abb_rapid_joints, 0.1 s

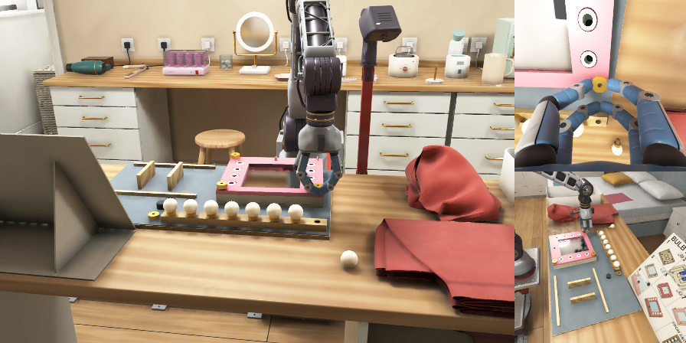R joints -8 8 112 0 60 -87, 760 62 868, 0 0 -100, -9 100 0, 18, tips 19 -17 146, 18 17 146, -18 6 142, -18 -6 142. Torso joints 180. Base. Camera 1786 86 1314, -92 -15 -37, -15 99 -2
MoveAbsJ [-7.9,8.3,112.0,0.2,59.6,-87.5], vmax, fine, tool0;
g_MoveTo 18.4;
Set_thumb [18.9,-17.4,145.7];
Set_index [18.4,17.1,146.2];
Set_middle [-18.4,5.7,141.7];
Set_ring [-18.4,-6.1,141.6];
Set_torso [179.6];
Set_base [0.0,0.0,0.0];

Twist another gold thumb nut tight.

MoveAbsJ [-6.7,7.9,112.5,0.1,59.4,-59.2], vmax, fine, tool0;
g_MoveTo 3.6;
Set_thumb [18.8,-4.2,140.3];
Set_index [18.4,-3.7,137.4];
Set_middle [-18.4,-1.6,138.3];
Set_ring [-18.4,1.2,138.2];
Set_base [0.0,-0.1,0.0];
